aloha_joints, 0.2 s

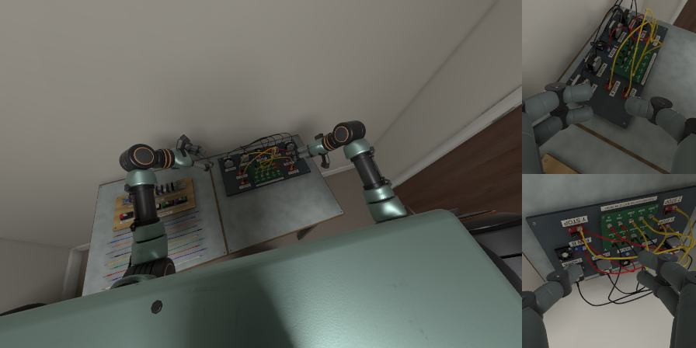R joints 5 29 107 47 -85 -82, 511 -284 210, 34 34 -88, -10 94 32, 58, tips 0 -38 145, 12 37 146, -12 37 146. L joints 12 3 105 43 -88 40, 550 98 268, 37 -65 -67, -86 -50 0, 29, tips 0 24 129, 12 -23 130, -12 -23 130. Torso joints 889. Base. Camera 119 -16 812, 50 -11 -86, -22 -98 0
[0.207, 0.046, 1.834, 0.746, -1.530, 0.700, 0.23, 0.000, 0.024, 0.129, 0.012, -0.023, 0.130, -0.012, -0.023, 0.130, 0.083, 0.499, 1.860, 0.817, -1.491, -1.428, 0.46, 0.000, -0.038, 0.145, 0.012, 0.037, 0.146, -0.012, 0.037, 0.146, 0.889, 0.000, 0.000, 0.000]

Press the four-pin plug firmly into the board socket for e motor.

[0.209, 0.045, 1.832, 0.744, -1.529, 0.700, 0.23, 0.000, 0.024, 0.130, 0.012, -0.023, 0.130, -0.012, -0.022, 0.130, -0.086, 0.591, 2.049, 0.848, -1.412, -1.236, 0.47, 0.000, -0.039, 0.145, 0.012, 0.038, 0.146, -0.012, 0.038, 0.146, 0.889, 0.000, 0.000, 0.000]
